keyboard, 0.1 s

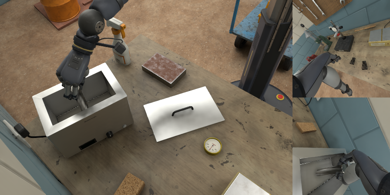R -280 623 482, -32 95 0, -32 -11 -94, 22, tips 15 27 124, 24 64 125, 7 64 125, -10 43 56, -22 42 51. L 560 489 354, 0 100 0, -5 0 100, 96, tips 15 12 123, 21 -106 124, 4 -106 125, -13 -107 122, -28 -104 102. Camera 827, -8 81 58, 100 9 0

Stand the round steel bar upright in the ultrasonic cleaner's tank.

R> x13 thumb 1 -17 4 index 1 8 3 middle 1 7 3
